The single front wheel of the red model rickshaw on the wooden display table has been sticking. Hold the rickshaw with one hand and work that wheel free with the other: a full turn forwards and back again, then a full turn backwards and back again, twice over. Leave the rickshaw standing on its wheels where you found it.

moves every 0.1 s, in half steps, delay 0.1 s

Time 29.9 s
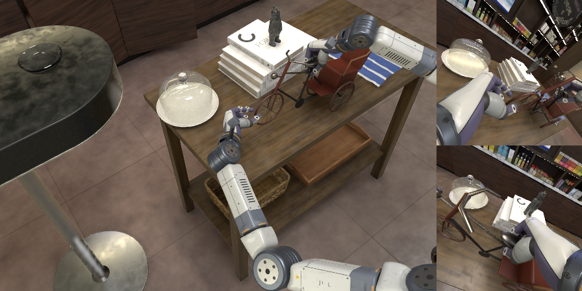C550 R559715500476597490444495583000t516535624i523553626m505545619r488548622l472550610e658700459 L511728465578524557559500419009t515470624i515435626m507457572r490460565l479461558e520737345

L552586539522500473500m500500502
L560554545517500476500
L554524539513500483500
L531504523507500489500
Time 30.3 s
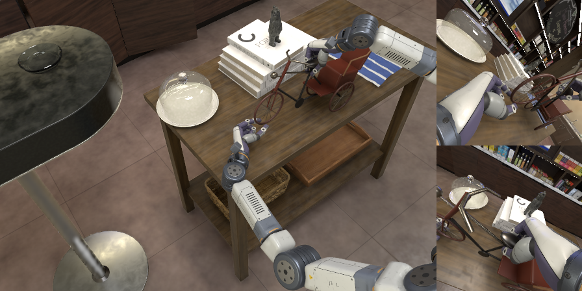C550 R559715501477597490444495583000t516535624i523553626m505545620r488548622l472550610e658700459 L519744471581500559559500419009t515470624i515436626m507457574r490460566l478461560e534749352

Rm500500499 L511500507
hold
hold
R499498502503498503500t503525490i496482492m500504504
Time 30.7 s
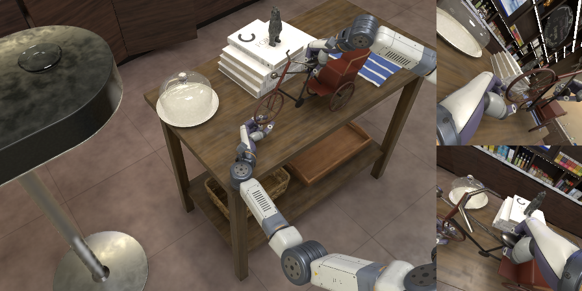C550 R559715501477597490444495583000t516535624i523553626m505545619r488548622l472550610e658700459 L523744474581495558559499419009t515470624i515436626m507457574r490460566l478461560e538750354

hold
Rt501525491i496482492m500499500
R500500500504500501500 L500500500
R500502500
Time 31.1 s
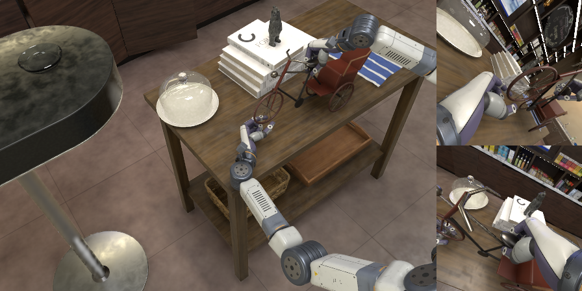C550 R559715501476597490444494582000t518534624i524552625m505546620r488548622l472550610e658700460 L523744474581495558559499419009t515470624i515436626m507457574r490460566l478461560e538750354

Rt500524491i498484493
hold
hold
hold
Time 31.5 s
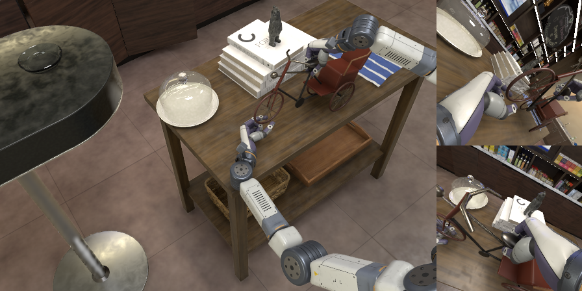C550 R559715501477597491444494582000t516535624i521552625m505544619r488548622l472550610e658700460 L523744474581495558559499419009t515470624i515436626m507457574r490460566l478461560e538750354

L503500503t500495500i501506500
L505500505
L507500506t500495500i501507500
L503500503502500499500t500495500i501507500
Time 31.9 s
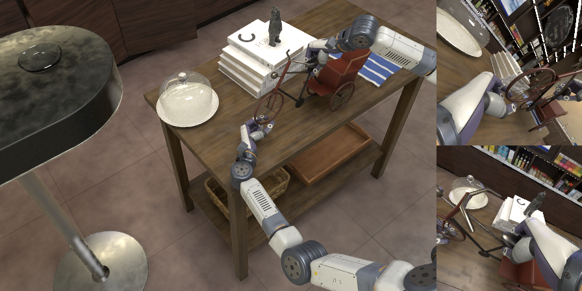C550 R559715501476597491444494582000t516535624i522552625m505544619r488548622l472550610e658700460 L524744475581495558559499419004t515467624i516440626m507457574r490460566l478461560e538750355

Lt500495500i501506500
L495500495499500502500t500495500i501507499
L477498484494500509500t500498499i500505498
Rm500499499 L459490468490500514500t501493497i501509497m500500498r500500498l501500498e457484468
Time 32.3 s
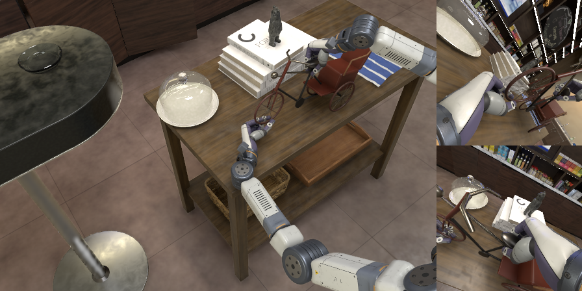C550 R559715501476597491444494582000t516535624i522552625m505544619r488548622l472550610e658700460 L524744475581494558558500419000t515464625i516445627m507457574r490460566l478461560e538750355

L441462457484500521500m500500497r500500497
Rt503526490i498483493m500505504 L440434455481500526500t501491497i502509497m500500497l501500497
L458404470480500530500m500500497r500500497l501500497
Rt501524490i499485493m500501500 L487392488480500530500t500492498m500500497r500500497
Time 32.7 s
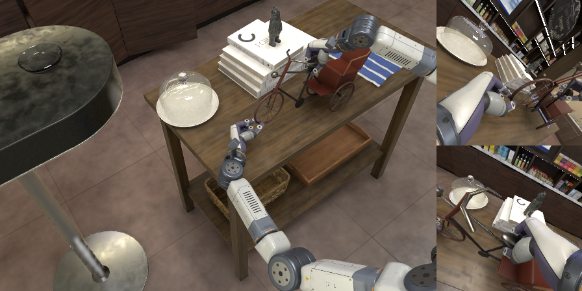C550 R559715500476597491444494582000t515535624i521552625m505544619r488548622l472550610e658700460 L514738467580511558559500419000t515463624i516446626m507457572r490460564l479461558e527744347

R501504502503500503500i501485494 L523392516478500529500
R499506502 L548410536478500529500m500500497r500500497l500500498
Rt501524491i498484494m500499500 L558440545481500526500
L552470539487500519500i501509497m500500497r500499498l500499498
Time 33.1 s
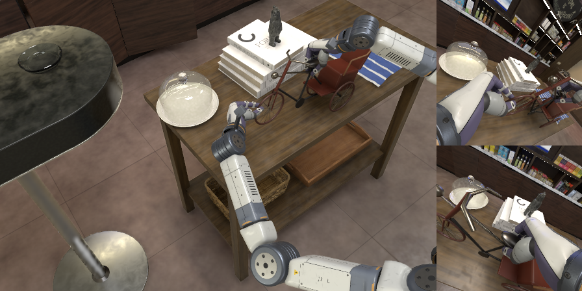C550 R559715500476597491443493582000t515535623i520553625m505544618r488548622l472550610e659700460 L516719469575536555559500419000t515463624i517446626m507457569r490460561l479461555e517728347

L533490523493500511500
Rt503526490i496482492m500505503
Lt502492498m500499498r499499499l500499499
Rt500525490m500500499 L500498500
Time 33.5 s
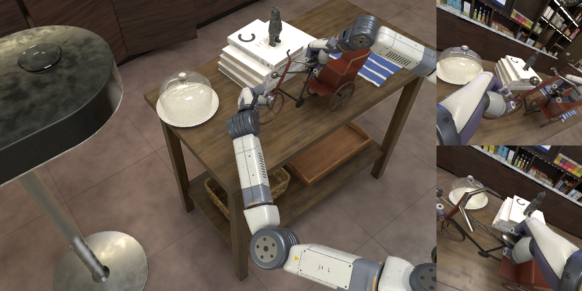C550 R559715501476597491444494582000t516534624i524553626m505544619r488548622l472550610e658700460 L523715474571546552559500419000t515463624i517446626m507457566r491459559l479460553e517723352

hold
hold
Rt502526489m500504503 L501502502t500496499i500504499
Lt500501500i500501500
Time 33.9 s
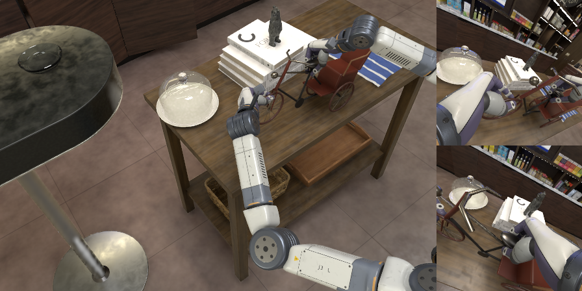C550 R559715501476597491444494582000t517534624i524551625m505544618r488548622l472550610e658700460 L523715474572546552559500419000t515463625i517446626m507456564r490459558l479459552e517723352

Lt500502500i500498500
Rt500525491m500499500 L498500499t500504500i500496500
L499500498t500508500i499490499m500501503r500500502l500500502
L493502494501500498500m500501505r500501504l500500503
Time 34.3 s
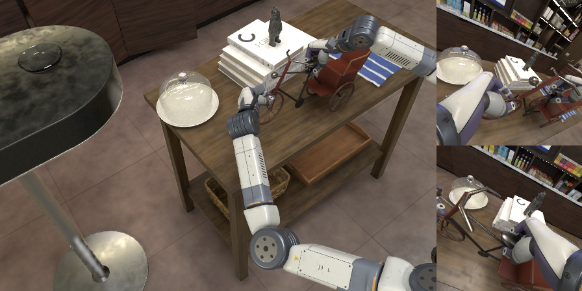C550 R559715501476597491444494582000t517534624i524551625m505545619r488548622l472550610e658700460 L523715474572546552559500419001t515466625i516444626m507456564r490459558l479459552e517723352

L477506484504500493500t500503499i499494499m500500504r500500504l500501503
L458516470510500486500m500500502r500500504l500500503e494524469
Rt500525490m500499499 L444544460516500479500t500499500m500500502r500499503l500500502e500546461
L442576460520500472500r500500502l500500502
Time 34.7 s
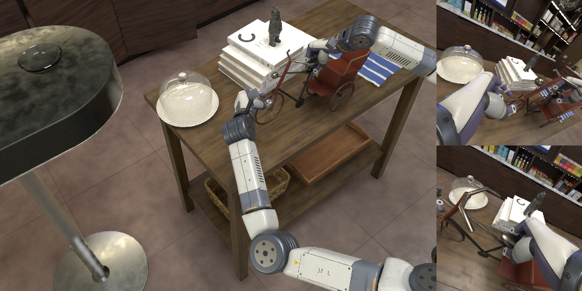C550 R559715501476597491444494582000t517534624i524551625m505544619r488548622l472550610e658700460 L519716471574541554559500419010t515471624i515436625m507456569r490459562l478460556e517725349

Rt502526490m500504503 L465600476520500470500m500500502r500500502
L493612496522500471500i500501500m500500502
L531600523522500471500l501500501
R501500502t500525490m500499499 L554586539520500470500m499500502r500501501
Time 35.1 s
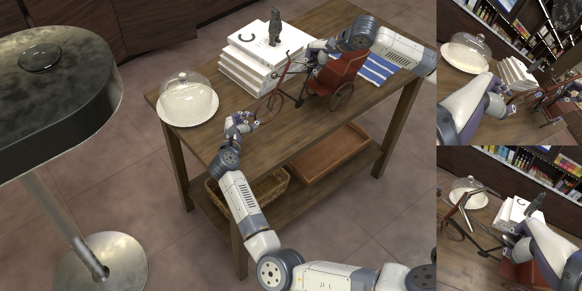C550 R559715500476597491444494582000t517534624i524551625m505545620r488548622l472550610e658700460 L512733466580518558559500419010t515471625i515435625m507457571r490459565l478460558e523740345

L562552546519500476500m499500502
L554524539513500481500m500500502l500501501
Rt502526490m500504503 L531504523507500489500
hold
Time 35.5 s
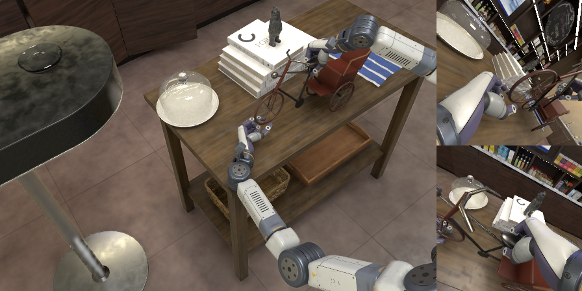C550 R559715501476597491444494582000t517534624i524551625m505544619r488548622l472550610e658700460 L523744474581496559559500419009t515471625i516436625m506457573r490460566l479460559e537750353

Rt500525490m500500499 L500498500
hold
hold
Rt502526489m500504503
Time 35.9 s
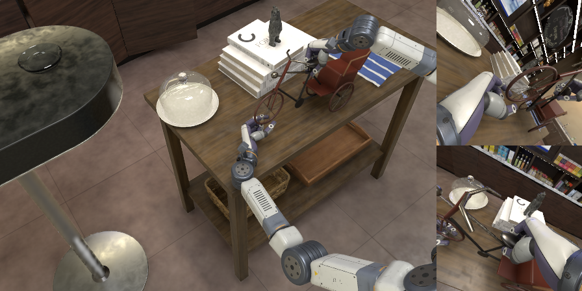C550 R559715500476597491444494582000t517534624i524551625m505545619r488548622l472550610e658700460 L524744475581494559559499419009t515471625i516436625m507457574r490460566l478461559e538750354

Lt500494500i500504501
L498498499
Rt500525491m500498500 L500498500502500499500t500494500i500505500
Lt500494500i501507500
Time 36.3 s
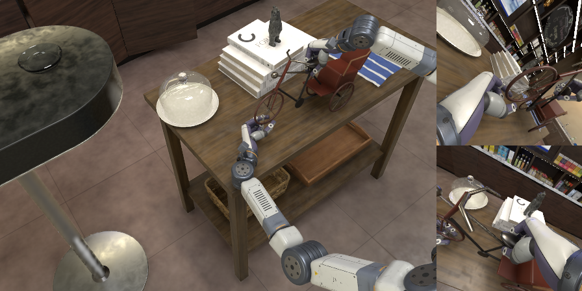C550 R559715501476597491444494582000t517534624i524551625m505546620r488548622l472550610e658700460 L524744475581495559559499419004t515467625i515439626m507457574r490460566l478461559e538750354

Lt500495500i501507500
Li501507500
Rt502526490m500505503 L488498491497500503500t501496498i501505498
L469496477491500510500t501492497i501508497m500500498r500500498l501500498
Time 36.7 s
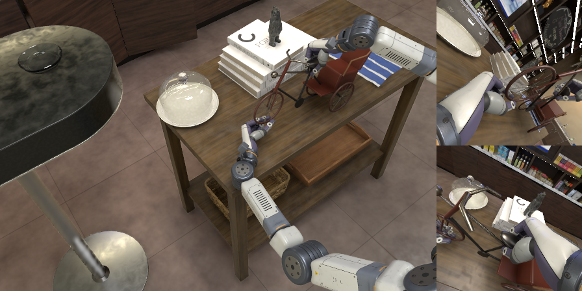C550 R559715501476597491444494582000t517534624i524551625m505544619r488548622l472550610e658700460 L524744475581494559559500419000t515463625i516444627m507457574r490460566l478461559e538750355

Rt500525490m500500499 L448480463487500519500t501490497i501507497m500500497r500500497e444476460
L438454454483500524500t501490497i501505498m500500497l501499497e426458451
L445424458480500528500i501504498m500500497r500500497
Rt502526490m500504503 L465398474478500529500i501504498m500500497r500500497l500500498
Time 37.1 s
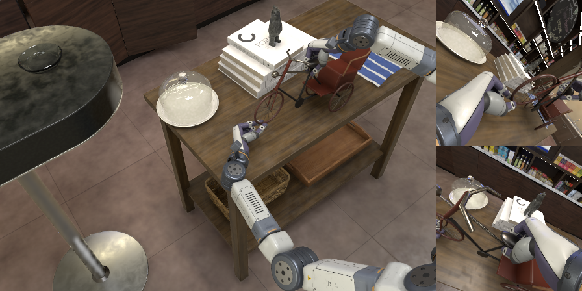C550 R559715501476597491444494582000t517534624i524551625m505544619r488548622l472550610e658700460 L516741468581507559559500419000t515465625i516447626m507457571r490460564l479461557e529746348

L500392500478500529500i500504498m500500497l500500498
L533398523480500528500i501504498m500500497r500500497l500500498
Rt500525490m500499499 L552422537481500526500
L556452540484500523500i501504498m500499498r500499498l500499498
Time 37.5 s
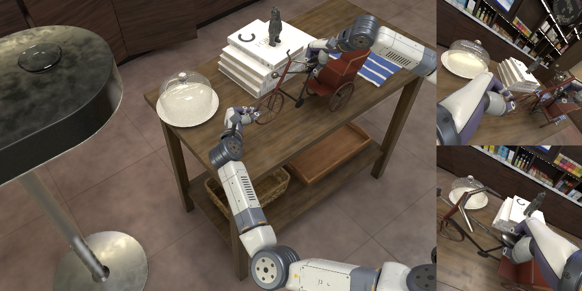C550 R559715501476597491444494582000t517534624i524551625m505545620r488548622l472550610e658700460 L514721467576532556559500419000t515464625i516447626m507457568r490460561l479460555e517730345

L541478532490500516500
Rt502526490m500504503
L493504496501500496500i500504498m500499499r500499499
Rt500525490m500499500 L469512477507500489500
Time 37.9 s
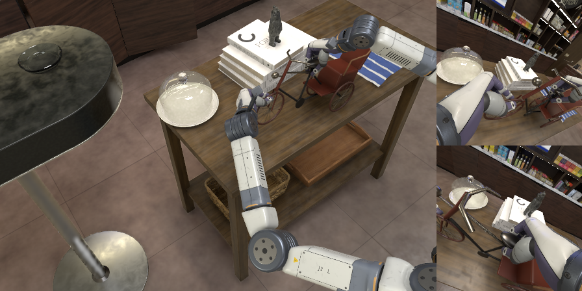C550 R559715501476597491444494582000t517534624i524551625m505545619r488548622l472550610e658700460 L522715473572545553559500419000t515464625i517447626m507456566r490459559l478459553e516722351

L452534464513500481500
L444564460519500476500
L454594469520500470500
L480610489522500471500
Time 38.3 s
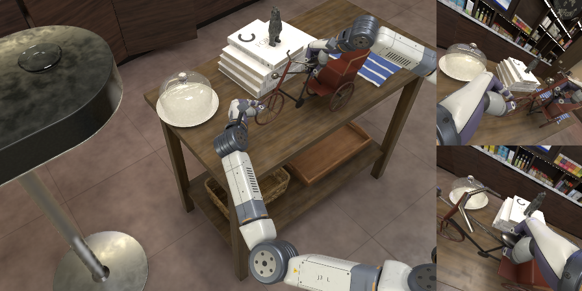C550 R559715500476597491444494582000t517534624i524551625m505544619r488548622l472550610e658700460 L514721467576533556559500419000t515465625i516447626m507455565r490458558l478459553e517730345

Rt503526490m500505503 L515608512522500471500
L547594535522500471500
Rt501525490m500501500 L562566546520500472500
L562534546516500477500e558530540
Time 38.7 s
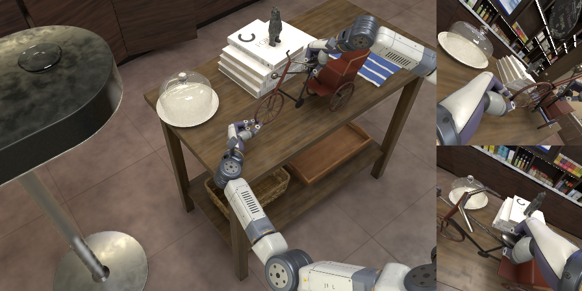C550 R559715501476597491444494582000t517534624i524551625m505544619r488548622l472550610e658700460 L515740468580508559559500419000t515465625i516447626m507455565r490458558l478459553e529746348

L544508530510500486500
L521500514
hold
Rt500525490m500499499
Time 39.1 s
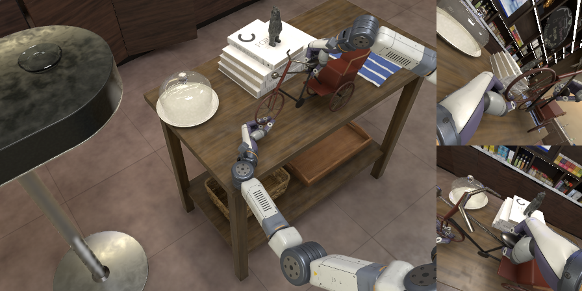C550 R559715501476597491444494582000t517534624i524551625m505545619r488548622l472550610e658700460 L525744475581493559559500419000t515465625i516447626m507455565r490458558l478459553e537750354

L500500500500500500500
Rt503526489m499504503
Lt501492498i500502499r500499499
L502500501t500497499i500501500r500499500
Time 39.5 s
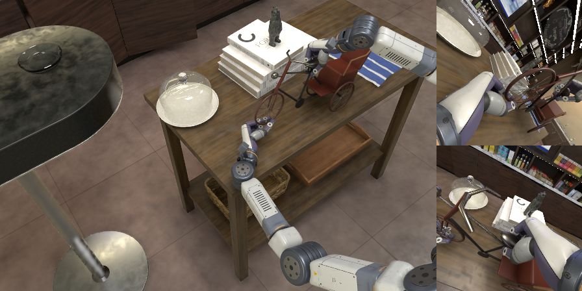C550 R559715501476597491444494582000t517534624i524551625m505544619r488548622l472550610e658700460 L524744475581493559559500419000t515465625i516447626m507455565r490458558l478459553e537750354

Rt500525491m500499499 Lt500501500i500499500r500501500
Lt500503500i500497501r500501500
L498500499t500505500i499495501
Rt503527489m500504503 Lt500510499i498482500m500501504r500500503l500501502
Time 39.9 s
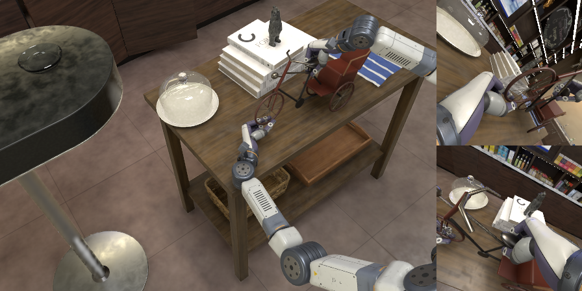C550 R559715501476597491444494582000t517534624i524551625m504545619r488548622l472550610e658700460 L525744475581493559559500419001t515467625i516447626m507455565r490459558l478459553e538750354

L496500499t500506499i498487499m500500506r500500504l501502503
Lt500501499i499493498r500501503l501501506
Rt500525490m500498499 L497500497499500502500t500497500i500500499m500500502r500500502
L481500487496500507500i500502500m499500502r500500502l500500503
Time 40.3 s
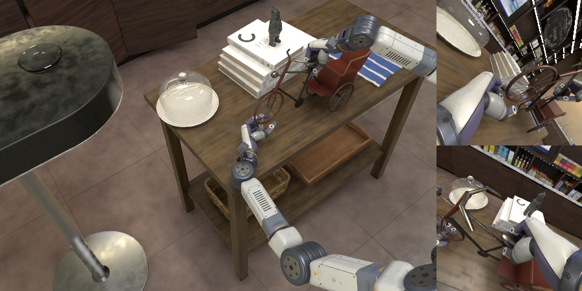C550 R559715501476597491444494582000t518534624i524551625m505546620r488548622l472550610e658700460 L524744475581493559559500419014t515473624i515434626m507455570r490459561l479461556e537750354

L460494471490500514500i500502500r500500502l500500502
Rt502526490m500504503 L441468457484500521500m500500502r500500502
L438438454481500526500m500500502r500500502
Rt501525490m500500499 L455408465480500530500r500500502
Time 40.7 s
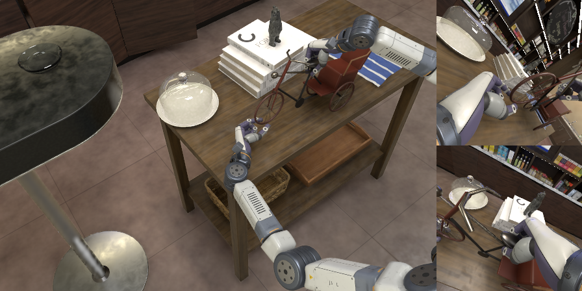C550 R559715501476597491444494582000t517534624i524551625m505544619r488548622l472550610e658700460 L517742470581504559559500419010t515471624i515435626m506456572r490459564l479461559e531747349

L481394485478500529500
L516392510478500529500m500501501e444408500
Rt502526489m500504503 L543404532478500529500
L555436542483500526500
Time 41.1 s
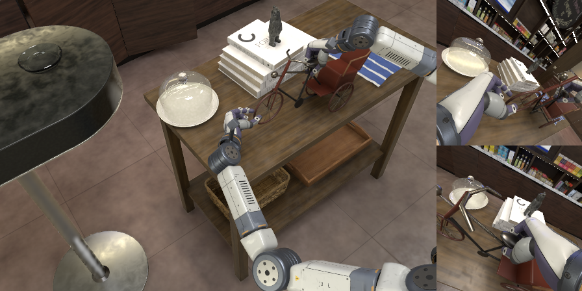C550 R559715500476597491444494582000t517534624i524551625m505544618r488548622l472550610e658700460 L512723466577529557559500419010t515471625i515436626m506456573r490459565l479461560e517732344

L552466539487500519500
Rt500525491m500498499 L533490523491500510500
L512498509
hold
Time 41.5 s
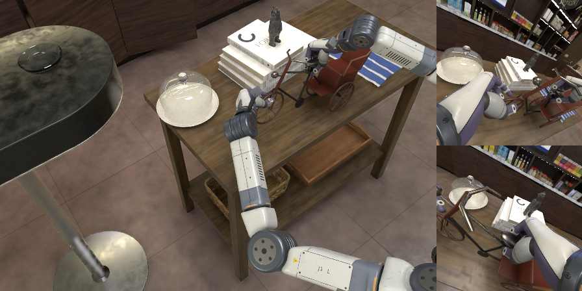C550 R559715501476597491444494582000t517534624i524551625m505545620r488548622l472550610e658700460 L522715473572545553559500419009t515471625i515436626m506457574r490459565l479461560e516722350

Rt503526490m500504503
hold
Rt501525490m500499499 L500500500
hold
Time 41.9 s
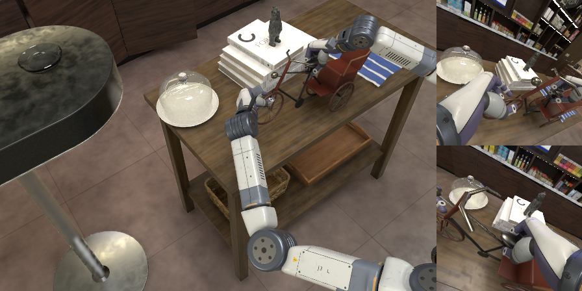C550 R559715501476597491444494582000t518534624i524551625m505545620r488548622l472550610e658700460 L522715473572545553559500419009t515471625i515436626m506457574r490459565l479461560e516722350

Lt500495500i501505500
Rt502526489m500504503 L502500501
Lt500495500i501506500
L503500503499500502500t500495500i500506500
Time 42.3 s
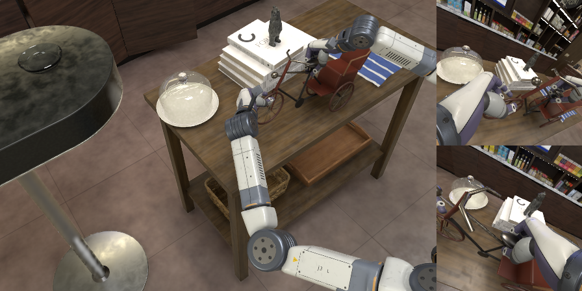C550 R559715501476597491444494582000t517534624i524551625m504544619r488548622l472550610e658700460 L522715473572545553559499419005t515467625i516439626m506457574r490459565l479461560e516722350

Rt500525491m500499499 L503500503t500495500i500505500
Lt500495500i501506500
L497500497501500498500t500498499
Rt503526490m500504503 L477506484506500493500t500495498i501507498m500500499r500500499l500500499
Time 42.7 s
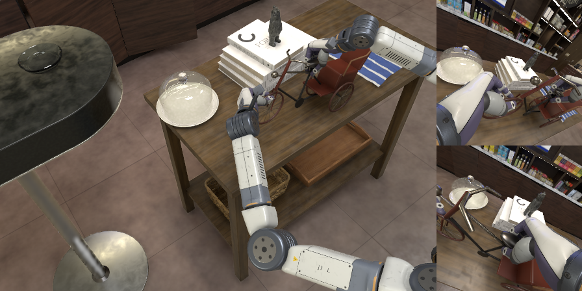C550 R559715501476597491444494582000t517534624i524551625m505544619r488548622l472550610e658700460 L523715473572546553559500419000t515463625i516444626m506457574r490459565l479461560e516721351

L458516470510500486500t500492497i501508496m500500497r500500497l500500497
L444546460516500479500t501490497i501508497
Rt500525490m500499499 L444574460519500474500i501508497m500500497r500500497
L464602474520500470500m500500497r500500497l501499498
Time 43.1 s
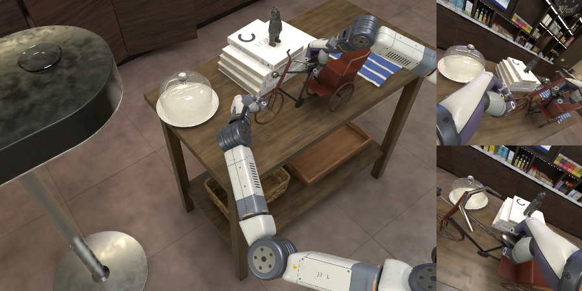C550 R559715500476597491444494582000t518534624i524551625m505545620r488548622l472550610e658700460 L516718468575536555559500419000t515463624i516446626m506457572r491459563l479461557e516727346

L493608496520500470500m500500497l501499498
Rt502526490m500504503 L527602522520500470500i502509497m500500497r499500497l501499498
L552584539522500473500m500500497l500500498
Rt501525491m500499500 L561554543519500476500
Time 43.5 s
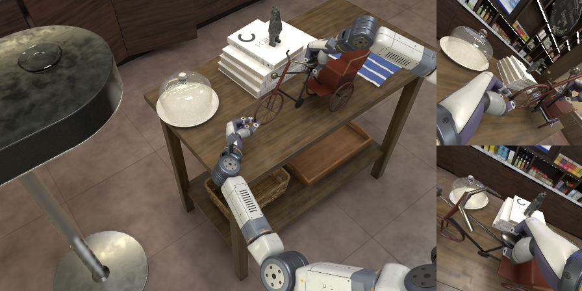C550 R559715500476597491444494582000t517534624i524551625m505545619r488548622l472550610e658700460 L513737467580512559559499419000t515463624i516445626m506456568r490459560l479460555e526744346

L554524539513500481500i501509497m500499497r500499498l500500498
L531504523507500489500
hold
L500500500
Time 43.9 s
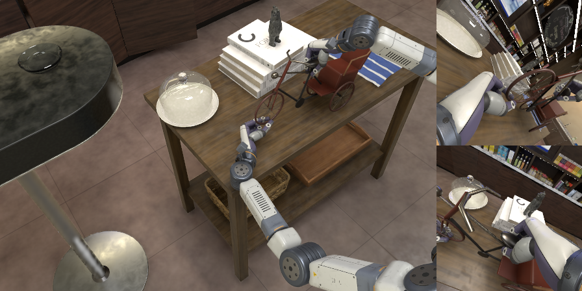C550 R559715501476597491444494582000t517534624i524551625m505544619r488548622l472550610e658700460 L524744474581495559559499419000t515463624i517446626m506456565r490459558l478460553e537750353

Rt503527489m500505503
hold
Rt501525490m500500499
Lt501493498i501507498r500499500l500499500
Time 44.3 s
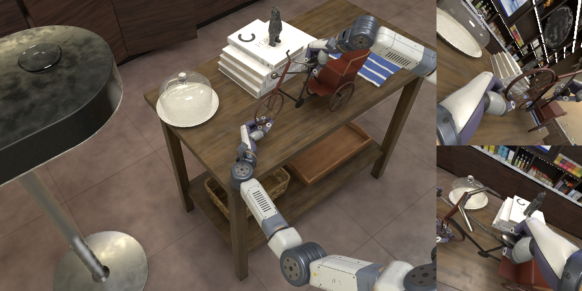C550 R559715501476597491444494582000t517534624i524551625m505544620r488548622l472550610e658700460 L524744474581494559559499419000t515463624i516446626m506455564r490459557l479460553e537750353

L502500501t500498499i500502499l500499500
Rt503526489m500504503 Lt500501500i500499500r500501500l500501500
Lt500503500i500497500r500501500l500501500
L500500500t500505500i499495500
